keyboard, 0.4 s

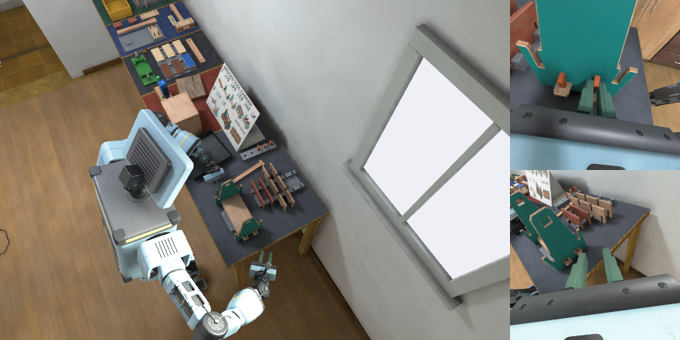R 49 1599 442, 18 47 87, 98 -1 -20, 27. L -180 1725 816, 41 54 -74, -88 0 -48, 8. Base. Camera 1791, 0 87 48, 100 0 0

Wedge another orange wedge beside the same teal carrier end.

L> f5 w1 i1 x7
